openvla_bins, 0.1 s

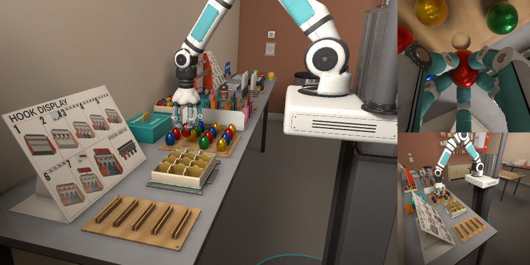R -48 -27 1225, -1 95 32, -29 30 -91, 29, tips 0 -22 146, 20 -7 146, 13 18 146, -13 18 146, -20 -7 146. Base. Camera 467, 1 -95 -32

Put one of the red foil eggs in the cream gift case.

124 127 109 128 128 128 22 128 128 128 128 128 128 128 129 129 128 128 128 128 128 128 128 128 128
